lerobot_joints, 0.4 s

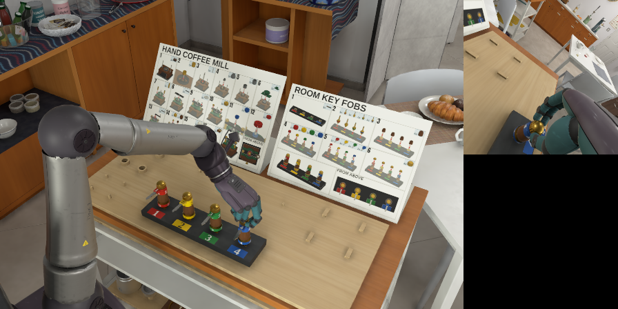R joints -22 18 -19 104 -36 61 103, 498 -60 946, 0 0 -100, 17 -98 0, 18, tips 15 30 124, 23 63 125, 6 63 124, -11 43 56, -22 42 51. Torso joints 585. Base. Camera -104 -610 1783, 56 55 -61, 69 -72 -1
{"j1.pos": -22.3, "j2.pos": 18.2, "j3.pos": -18.6, "j4.pos": 103.7, "j5.pos": -36.1, "j6.pos": 60.5, "j7.pos": 103.4, "grip.pos": 18, "thumb_x.pos": 15.1, "thumb_y.pos": 30.0, "thumb_z.pos": 124.0, "index_x.pos": 23.4, "index_y.pos": 62.7, "index_z.pos": 124.8, "middle_x.pos": 6.0, "middle_y.pos": 62.8, "middle_z.pos": 124.4, "ring_x.pos": -10.5, "ring_y.pos": 43.3, "ring_z.pos": 55.6, "little_x.pos": -22.1, "little_y.pos": 41.6, "little_z.pos": 50.7, "t1.pos": 585.3, "forward.pos": 0.0, "left.pos": 0.0, "turn_left.pos": 0.0}

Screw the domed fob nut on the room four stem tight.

{"j1.pos": -19.3, "j2.pos": 35.2, "j3.pos": -25.1, "j4.pos": 80.5, "j5.pos": -11.3, "j6.pos": 93.9, "j7.pos": 136.1, "grip.pos": 3, "thumb_x.pos": 18.1, "thumb_y.pos": 49.5, "thumb_z.pos": 117.8, "index_x.pos": 22.0, "index_y.pos": 53.5, "index_z.pos": 122.0, "middle_x.pos": 5.7, "middle_y.pos": 54.6, "middle_z.pos": 121.0, "ring_x.pos": -10.3, "ring_y.pos": 43.0, "ring_z.pos": 55.6, "little_x.pos": -21.6, "little_y.pos": 41.3, "little_z.pos": 51.0, "t1.pos": 585.3, "forward.pos": 0.0, "left.pos": 0.1, "turn_left.pos": 0.0}
